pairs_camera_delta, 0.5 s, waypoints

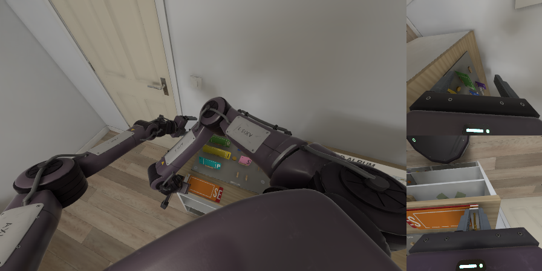R -108 265 716, 11 37 92, -94 -27 22, 19. L -72 -53 768, 62 -9 78, 48 -74 -47, 96. Base. Head -26 52. Camera 754, 0 -62 -79

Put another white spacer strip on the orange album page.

R: position x=+0 y=+2 z=+3 rotation rx=+0.0 ry=-0.1 rz=+0.1 grip=+13 | L: position x=+0 y=+0 z=+0 | base forward=+0 left=+0 turn_left=+0.0
